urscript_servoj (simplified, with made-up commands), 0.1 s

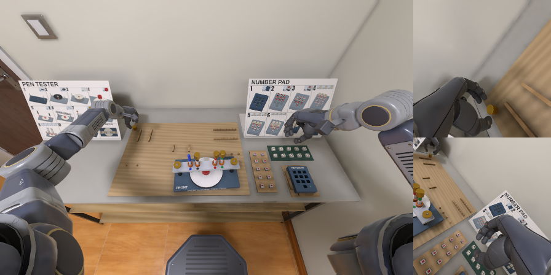R joints 81 72 -71 114 77 -77 5, 439 -293 261, 0 0 -100, 93 38 0, 18, tips 15 30 124, 24 64 125, 6 63 126, -10 41 66, -22 39 59. L joints 40 69 -85 36 74 -37 -16, 692 400 56, 3 17 -98, -98 18 0, 34, tips 15 -22 124, 24 -71 125, 7 -72 125, -10 -41 66, -21 -39 59. Torso joints 621. Base. Head 0 52. Camera 109 0 676, 62 0 -79, 0 -100 0
right: servoj([1.4200, 1.2634, -1.2414, 1.9868, 1.3464, -1.3434, 0.0897])
right: rq_move(207)
right: set_thumb([0.015, 0.030, 0.124])
right: set_index([0.024, 0.064, 0.125])
right: set_middle([0.006, 0.063, 0.126])
right: set_ring([-0.010, 0.041, 0.066])
right: set_little([-0.022, 0.039, 0.059])
left: servoj([0.6986, 1.2032, -1.4893, 0.6308, 1.2868, -0.6537, -0.2869])
left: rq_move(164)
left: set_thumb([0.015, -0.022, 0.124])
left: set_index([0.024, -0.071, 0.125])
left: set_middle([0.007, -0.072, 0.125])
left: set_ring([-0.010, -0.041, 0.066])
left: set_little([-0.021, -0.039, 0.059])
set_torso([0.621])
set_base([0.000, 0.000, 0.0000])
set_head([0.0001, 0.9023])

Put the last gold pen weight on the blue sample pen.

right: rq_move(208)
right: set_middle([0.006, 0.062, 0.126])
right: set_ring([-0.010, 0.041, 0.065])
right: set_little([-0.021, 0.039, 0.059])
left: servoj([0.6801, 1.1766, -1.4765, 0.5899, 1.2925, -0.6277, -0.3197])
left: set_index([0.024, -0.070, 0.125])
left: set_little([-0.021, -0.040, 0.059])
set_base([0.000, 0.000, 0.0001])
